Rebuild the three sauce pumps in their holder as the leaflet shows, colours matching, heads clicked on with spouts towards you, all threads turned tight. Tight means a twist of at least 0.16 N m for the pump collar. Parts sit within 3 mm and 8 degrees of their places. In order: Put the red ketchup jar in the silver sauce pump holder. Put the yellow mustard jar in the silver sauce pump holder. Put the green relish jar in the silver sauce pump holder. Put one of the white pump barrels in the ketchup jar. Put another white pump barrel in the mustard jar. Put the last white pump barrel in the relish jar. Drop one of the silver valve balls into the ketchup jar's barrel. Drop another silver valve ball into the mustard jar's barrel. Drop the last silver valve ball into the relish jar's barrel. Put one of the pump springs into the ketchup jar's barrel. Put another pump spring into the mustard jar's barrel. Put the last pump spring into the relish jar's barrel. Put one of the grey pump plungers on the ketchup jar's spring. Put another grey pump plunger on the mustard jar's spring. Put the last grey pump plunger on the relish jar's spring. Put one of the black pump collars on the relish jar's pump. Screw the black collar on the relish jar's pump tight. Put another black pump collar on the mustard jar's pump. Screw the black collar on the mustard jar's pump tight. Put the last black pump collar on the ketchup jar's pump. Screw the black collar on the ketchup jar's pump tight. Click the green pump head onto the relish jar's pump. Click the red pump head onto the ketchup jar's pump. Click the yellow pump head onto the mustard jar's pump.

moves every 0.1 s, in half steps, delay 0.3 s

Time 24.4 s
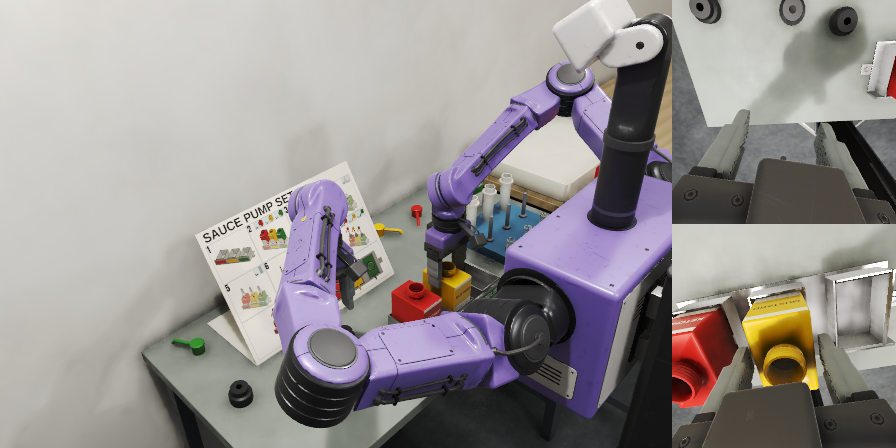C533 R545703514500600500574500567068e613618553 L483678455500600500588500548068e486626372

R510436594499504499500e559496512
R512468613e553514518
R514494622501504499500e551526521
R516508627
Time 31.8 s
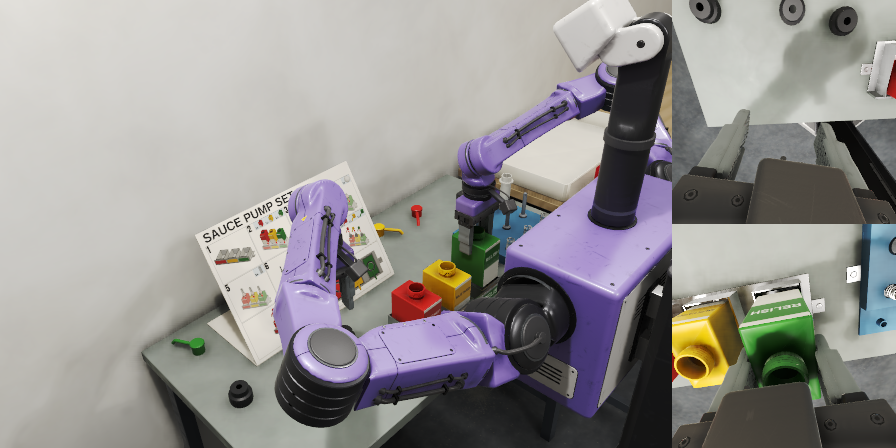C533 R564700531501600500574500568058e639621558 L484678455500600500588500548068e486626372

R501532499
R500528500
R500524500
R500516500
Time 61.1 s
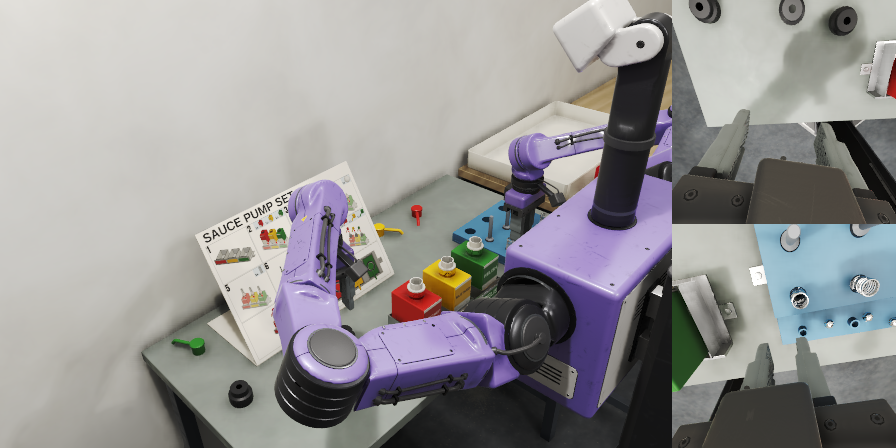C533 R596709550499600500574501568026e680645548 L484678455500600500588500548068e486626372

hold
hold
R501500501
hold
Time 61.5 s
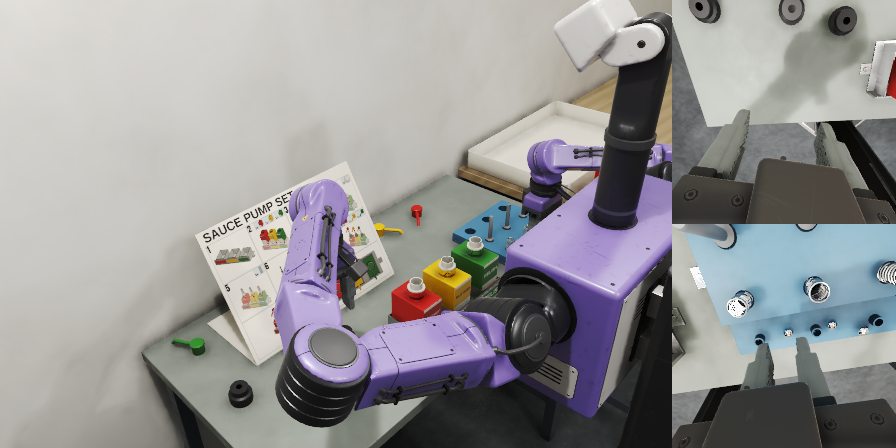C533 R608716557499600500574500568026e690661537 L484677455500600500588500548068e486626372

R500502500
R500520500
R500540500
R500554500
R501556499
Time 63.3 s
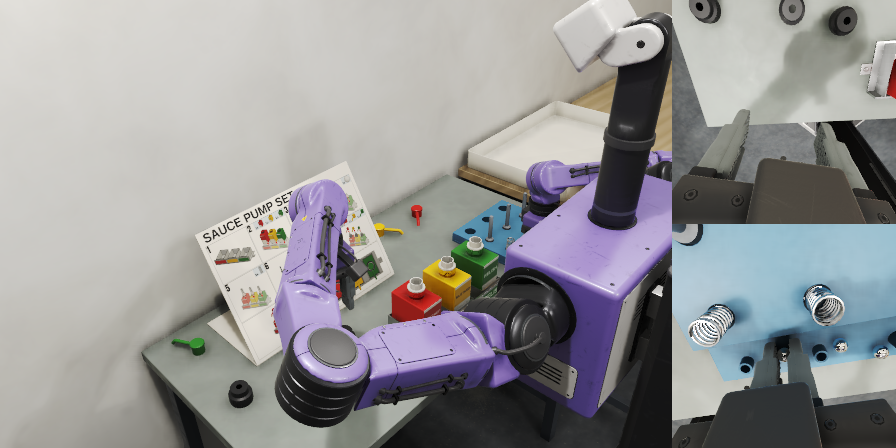C533 R609729557500600500574500568012e689660538 L484678456500600500588500548068e486626372

R466394475
R445394459
R429404447
R416418438
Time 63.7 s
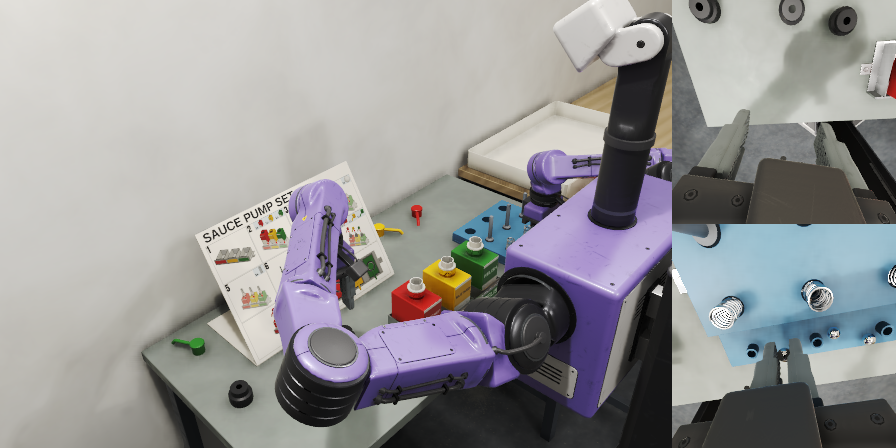C533 R607717556500600501574500567012e689658539 L484677456500600500588500548068e486626372

R408428431
R404438428
R401444425
R398454422e373394516
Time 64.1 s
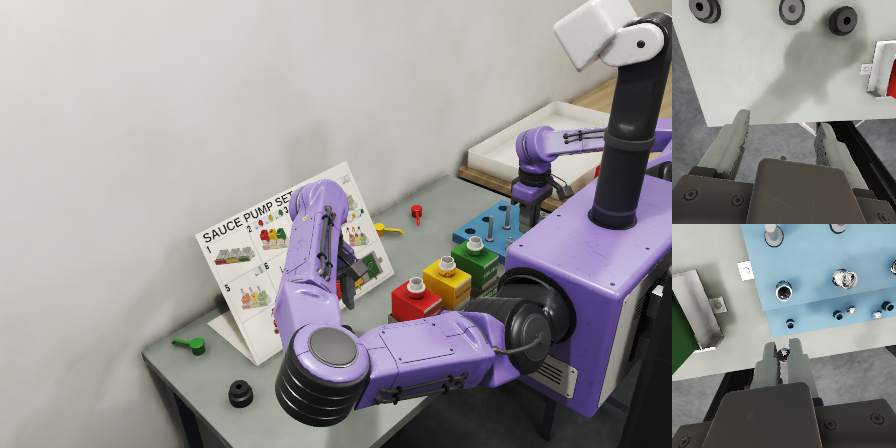C533 R597702549501600501574499568012e680644548 L484678456500600500588500548068e486626372

R394462421e366412506
R392472420e364428496
R391480418e362438487
R391488418e363452477
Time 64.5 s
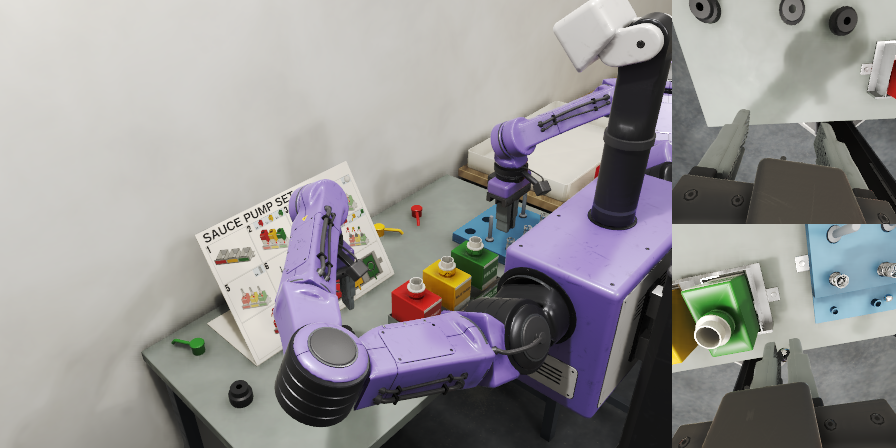C533 R579692536501600501574498567012e659621554 L484678455500600500588500548068e486626372

R389492417e364464469
R389498417e368478462
R389500417e371488455
R389504417e377496449
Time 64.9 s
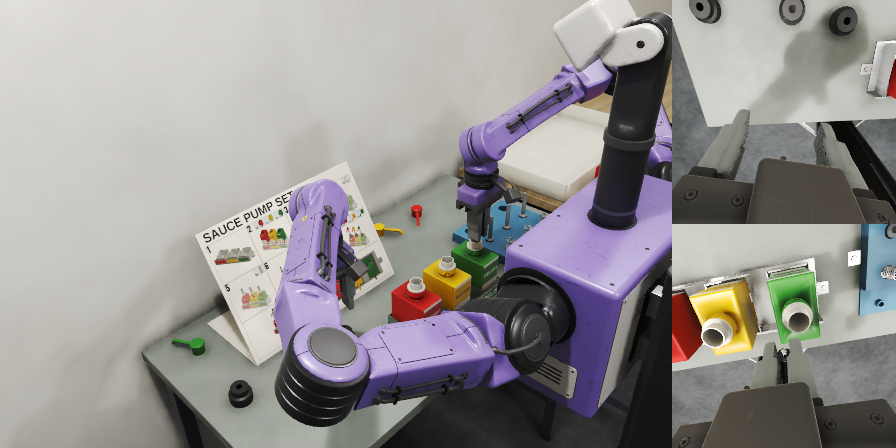C533 R558688520501600501574498568012e628607551 L484678456500600500588500548068e486626372

R392506420e385504446
R408506431e405508450
R429506447
R459504471
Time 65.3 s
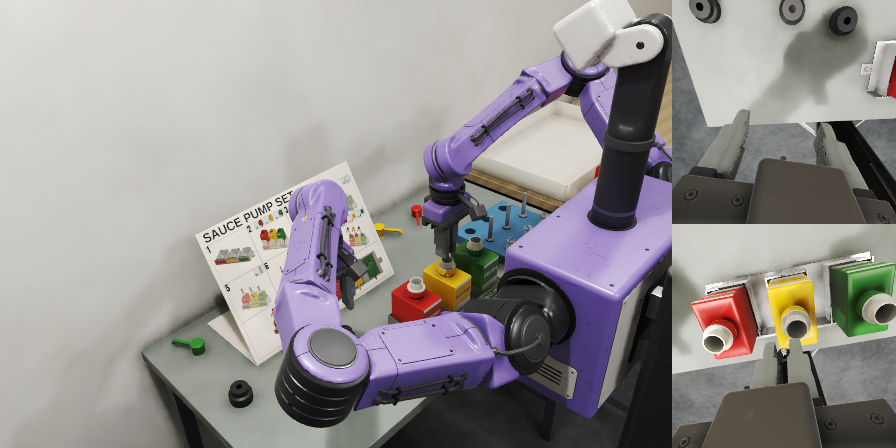C533 R539688505501600501574499568012e605606542 L484678456500600500588500548068e486626372

R481502488
hold
hold
hold
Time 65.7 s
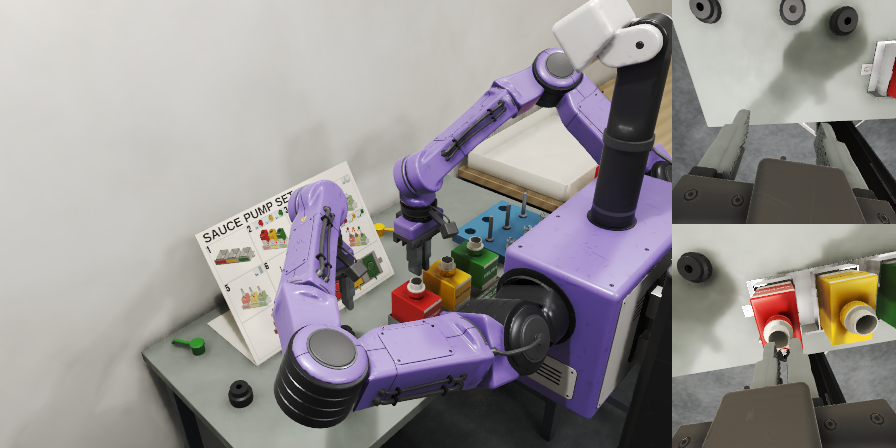C533 R527689497501600500574499568012e596607536 L483678455500600500588500548068e486626372

R500514500
R500528500
R500534500
R500528500500500500510
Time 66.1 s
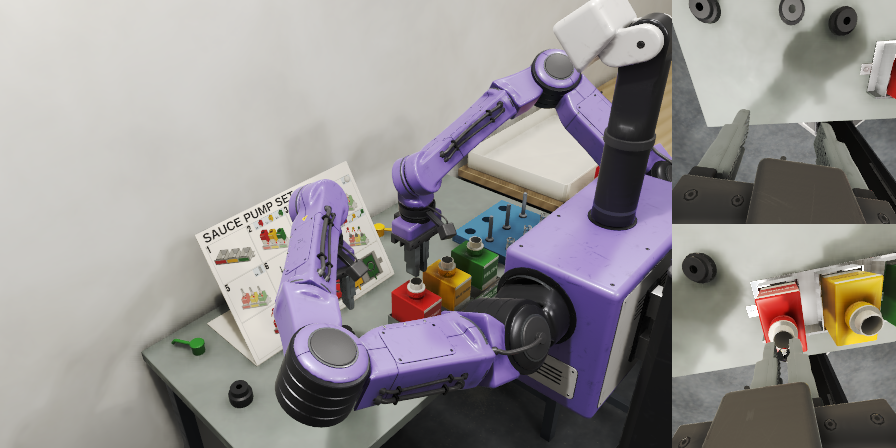C533 R527689497500600500574500568012e596607536 L484678455500600500588500548068e486626372

R500516500
hold
hold
hold
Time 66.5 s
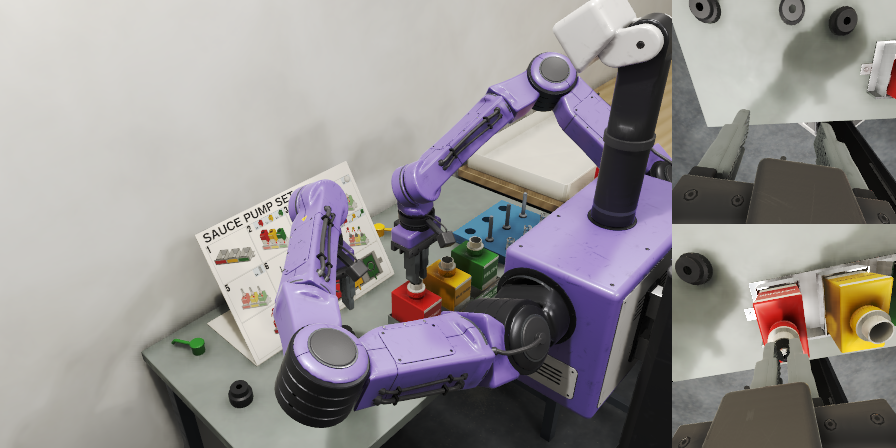C533 R527694497500600500574500567012e594609536 L484678456500600500588500548068e486626372

hold
hold
hold
hold
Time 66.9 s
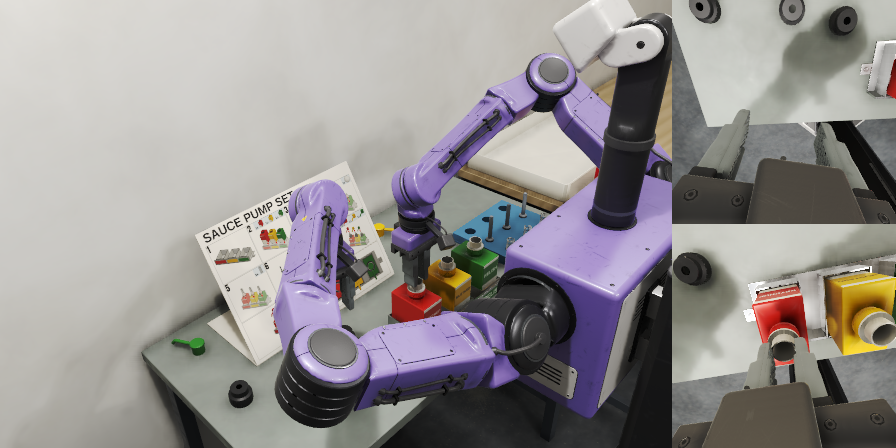C533 R527694497500600500574500567022e594609536 L484678455500600500588500548068e486626372

hold
hold
hold
hold
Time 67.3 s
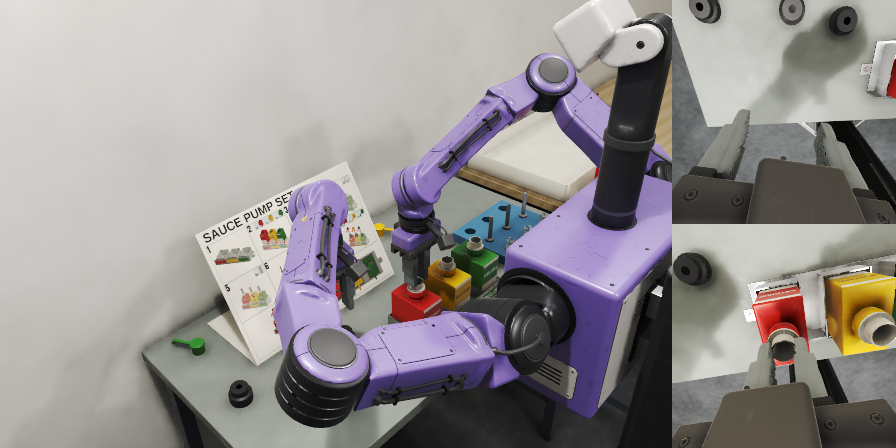C533 R527694497500600500574500567022e594609536 L484678455500600500588500548068e486626372

hold
hold
R512474508500506500500e519490509
R527452518500514500500e542476513
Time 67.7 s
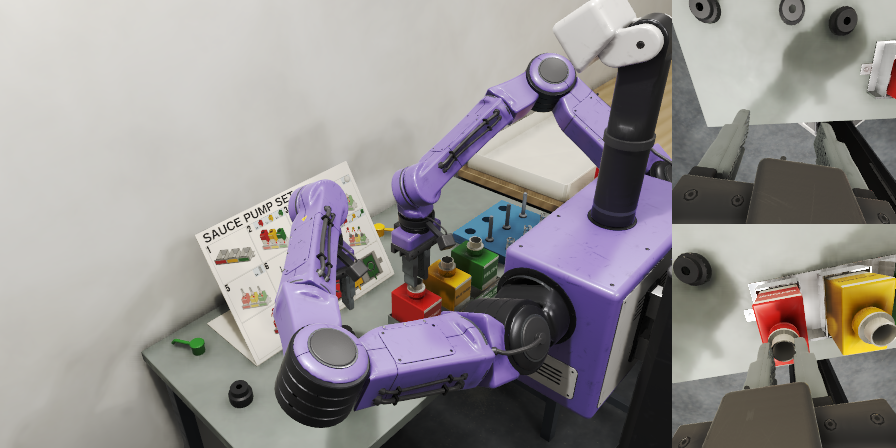C533 R527694497500600500574500567022e594609536 L484678455500600500588500548068e486626372

R555442541500528500500e574462523
R583454561500542500500e599460530
R601472576500552500500e617464535
R607488582500556500500e624476533
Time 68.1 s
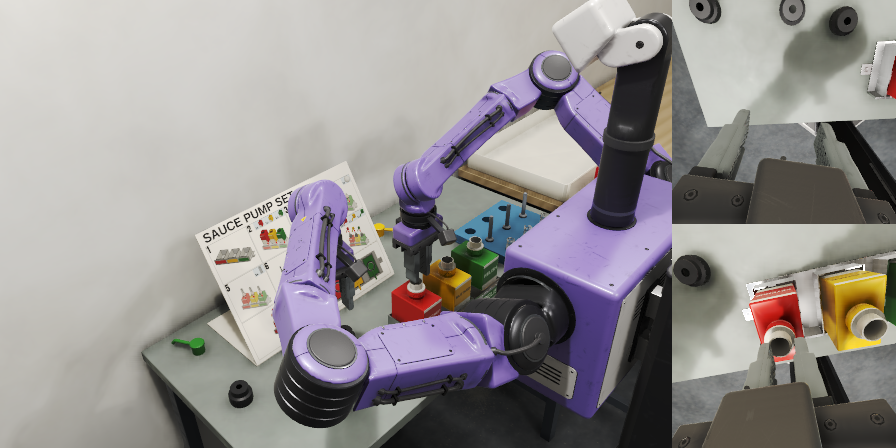C533 R529689499500600500577500564022e600605538 L483678455500600500588500548068e486626372

R608502583499556499500e625486528
R609508582500554497500e625498523
R609512582500554497500e626506518
R609514582501556499500e628516513
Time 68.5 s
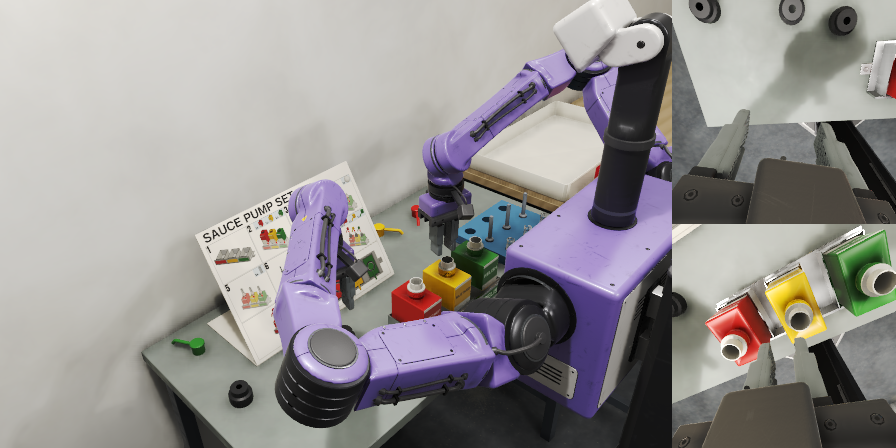C533 R547684512499600500593501537022e622601544 L484678456500600500588500548068e486627372

R611516583501556499500e631528510
R611516583501556499500e632540503
R609514582500556497500e633556498
R609514582500554497500e636594501
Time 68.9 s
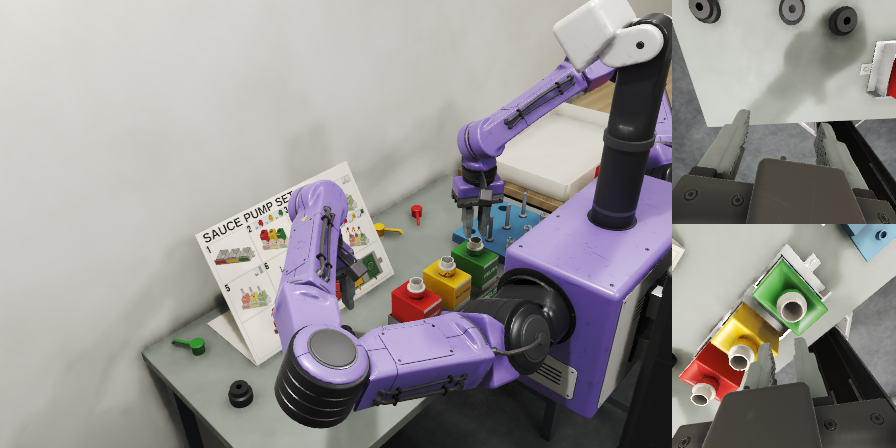C533 R566686526499600500600501504022e645603547 L484678455500600500588500548068e486626372

R608516580500554497500e638640502
R606520579501552499500e626692497
R600526574501552499500e598734486
R596532572503550497500e567732464
